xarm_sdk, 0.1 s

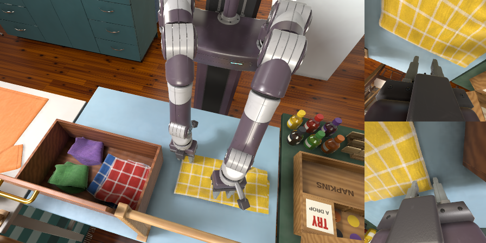R 445 -37 815, 1 11 -99, -5 -99 -11, 40. L 574 122 900, 15 -2 -99, -34 94 -7, 34. Base. Camera 810 39 1657, -53 -14 -84, -27 96 1
right.set_servo_cartesian([445.2, -37.1, 815.2, -173.8, -0.2, -3.2])
right.set_gripper_position(359)
left.set_servo_cartesian([573.9, 121.7, 899.7, -176.1, 7.6, -159.7])
left.set_gripper_position(310)
base.move(0.0, 0.0, 0.0)

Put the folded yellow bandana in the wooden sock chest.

right.set_servo_cartesian([445.3, -33.1, 813.9, -173.7, -0.1, -3.2])
right.set_gripper_position(0)
left.set_servo_cartesian([574.2, 121.5, 899.6, -176.1, 7.6, -159.8])
base.move(0.0, 0.1, 0.0)
